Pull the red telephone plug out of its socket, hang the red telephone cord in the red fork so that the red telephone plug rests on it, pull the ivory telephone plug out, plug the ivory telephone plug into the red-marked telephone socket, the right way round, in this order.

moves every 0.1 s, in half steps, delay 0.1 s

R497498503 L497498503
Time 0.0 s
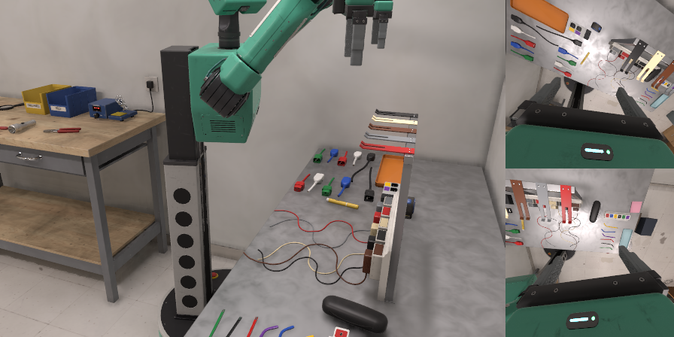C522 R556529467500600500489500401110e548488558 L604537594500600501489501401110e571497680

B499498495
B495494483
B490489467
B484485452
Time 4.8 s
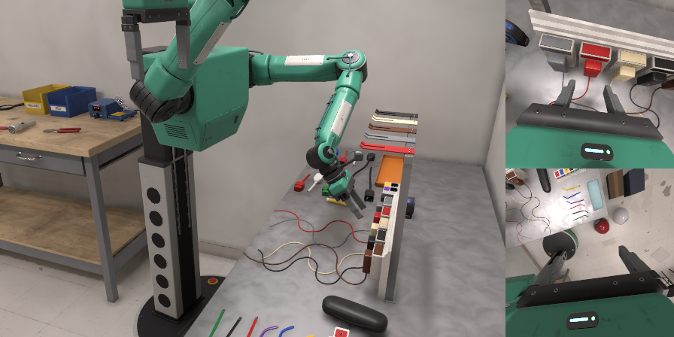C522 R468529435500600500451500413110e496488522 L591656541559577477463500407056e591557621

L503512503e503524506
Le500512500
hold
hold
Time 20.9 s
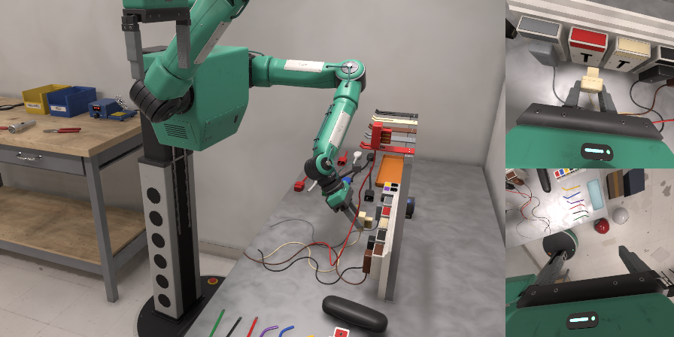C522 R468529435500600500451500413110e496488522 L590662538560577477463500407034e589564617

L523500505e506516517
L513500501
hold
L500496503499500499500
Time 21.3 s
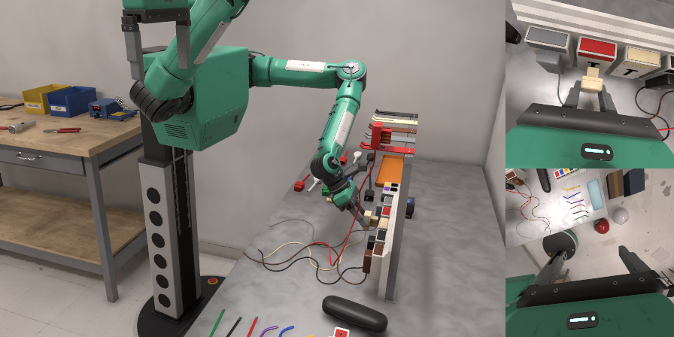C522 R468529435500600500451500413110e496488522 L594662539559577477463500407034e591565621

hold
hold
L504500499
L508500497
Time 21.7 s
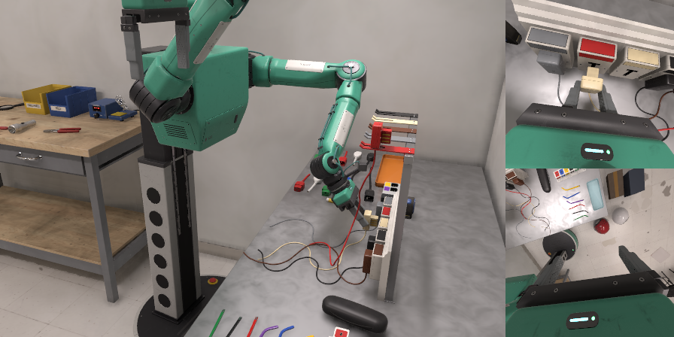C522 R468529435500600500451500413110e496488522 L594662539560577476463500407034e591565621

L514498497
L517498497
L518498495
L517498494
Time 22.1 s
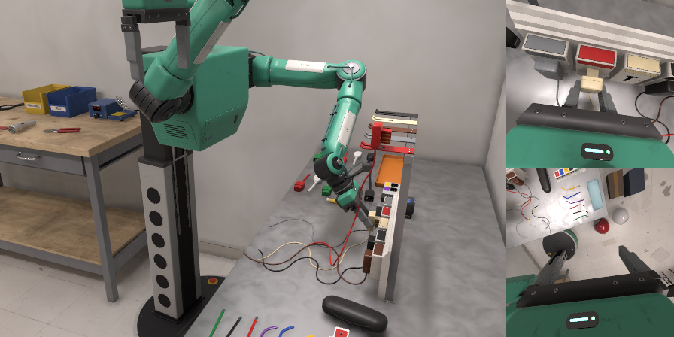C522 R468529435500600500451500413110e496488522 L597662537560577476463500407034e591566621

L521498493
L524498492
L521498493e499498496
L524498492
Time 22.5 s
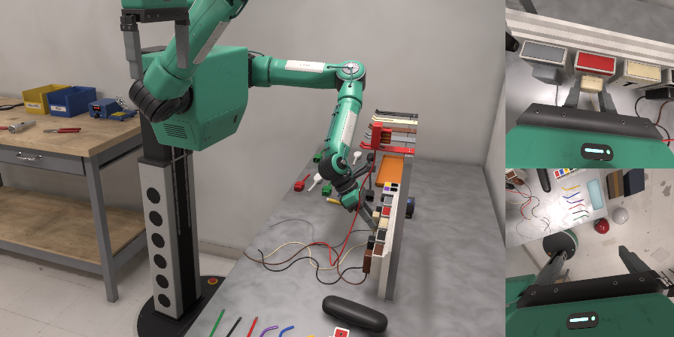C522 R467529435500600500451500413110e496488522 L599662537559577477463500407034e591566622

L520498494
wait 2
L510498498
L503498500
L499498501
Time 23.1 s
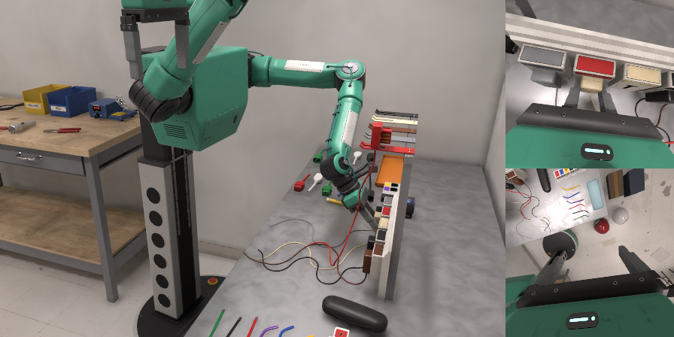C522 R467529435500600500451500413110e496489522 L601662536559577477463500407034e591566621

L494498503
L493498504
hold
hold
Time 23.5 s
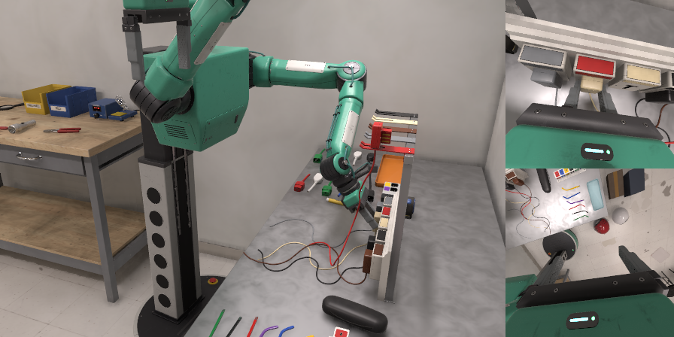C522 R468529434500600500451500413110e496488522 L601662536560577476463500407034e591566621

L497498503500500500522
L499498501
hold
L499498501
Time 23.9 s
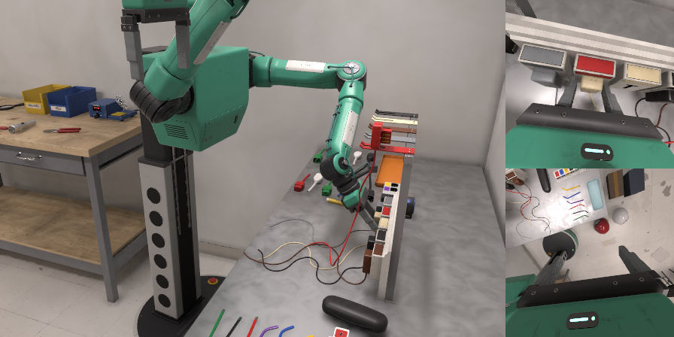C522 R468529435500600500451500413110e496488522 L600662536559577476463500407056e591566622

L492496506
L479492510
L461486518e501492499
L444478524e499486499
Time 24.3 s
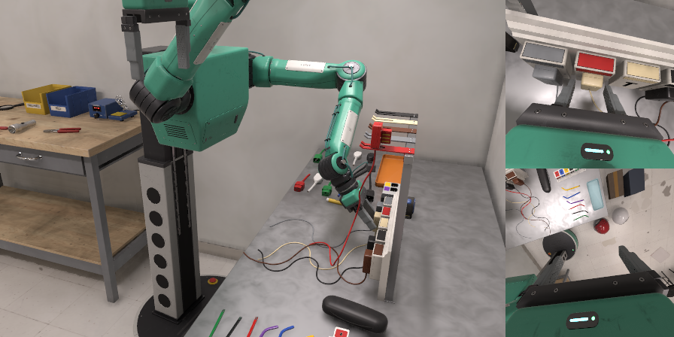C522 R468529435500600500451500413110e496488522 L598662537559577477463500407056e591566622

L430464527e500476500
L424454530e499472499
L431448528e497470497
L445454525e499476501
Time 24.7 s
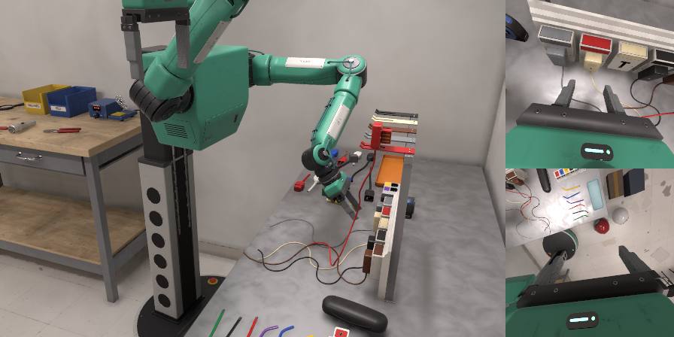C522 R468529435500600500451500413110e496488522 L585655542560577476463500407056e591560622

L465464516e497478497
L478478512
L489488506
hold
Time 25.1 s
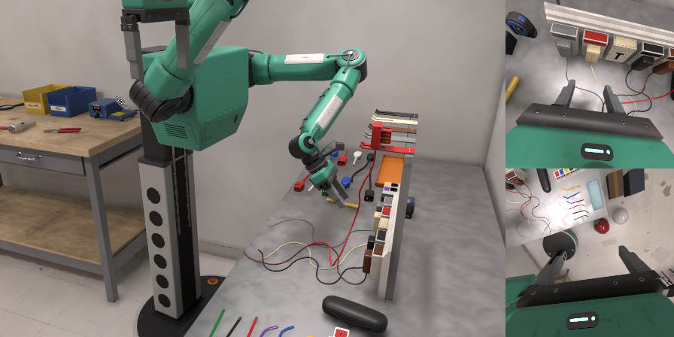C522 R468529435500600500451500413110e496488522 L576647546560577476463500407056e591556622

hold
hold
hold
hold
